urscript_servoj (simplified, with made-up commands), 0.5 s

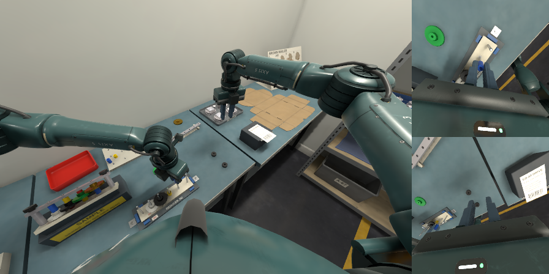R joints 96 20 -96 62 -84 89 -154, 582 -128 202, 0 -1 -100, 29 -96 1, 26. L joints 90 33 -108 120 -102 72 -126, 364 84 94, 7 -4 -100, -58 -81 0, 13. Torso joints 431. Base. Camera 110 -6 543, 71 -5 -70, -7 -100 0
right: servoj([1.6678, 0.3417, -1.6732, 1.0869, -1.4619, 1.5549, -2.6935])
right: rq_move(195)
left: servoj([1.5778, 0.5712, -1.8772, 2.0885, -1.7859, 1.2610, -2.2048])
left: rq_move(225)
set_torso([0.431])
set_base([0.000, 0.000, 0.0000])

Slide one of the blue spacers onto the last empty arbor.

right: servoj([1.6675, 0.3403, -1.6732, 1.0843, -1.4617, 1.5554, -2.6948])
left: servoj([1.5513, 0.5676, -1.9000, 2.0713, -1.8144, 1.2323, -2.2980])
left: rq_move(255)
set_base([0.000, 0.000, 0.0002])
